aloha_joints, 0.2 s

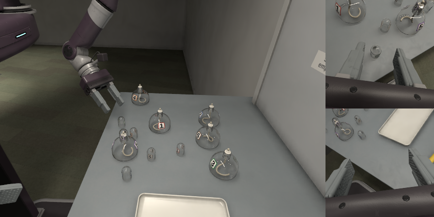R joints 61 46 31 109 80 54 -2, 331 -308 158, 59 57 -57, 65 -76 -8, 94. L joints 12 65 35 118 -36 -79 152, 349 116 75, 61 -46 -64, -60 -80 0, 50. Torso joints 874. Camera 512 -432 423, 0 84 -54, 100 2 3
[0.204, 1.130, 0.619, 2.059, -0.631, -1.384, 2.649, 0.53, 1.061, 0.804, 0.539, 1.910, 1.395, 0.940, -0.037, 1.00, 0.874]

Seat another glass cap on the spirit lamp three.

[0.225, 1.139, 0.631, 2.057, -0.617, -1.398, 2.639, 0.53, 1.060, 0.804, 0.539, 1.909, 1.396, 0.939, -0.036, 1.00, 0.874]
